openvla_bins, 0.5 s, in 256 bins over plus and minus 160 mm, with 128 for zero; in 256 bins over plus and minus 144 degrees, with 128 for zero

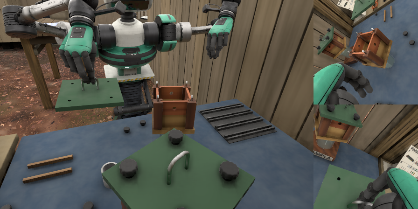R -184 -70 524, 0 86 52, -1 52 -86, 0, tips 16 42 124, 23 49 125, 8 49 125, -10 41 57, -22 41 52. L 235 -201 762, 10 90 42, 64 -38 67, 22, tips 15 -28 125, 24 -65 125, 6 -66 125, -10 -40 66, -22 -39 59. Base. Camera 513, 0 -86 -51

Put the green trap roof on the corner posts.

213 110 150 128 132 130 0 128 128 128 128 128 128 128 128 128 128 128 128 128 128 128 128 128 128 128 128 128 59 128 128 128 128 128 128 128 128 128 128 128 128 128 128 128 128 128 128
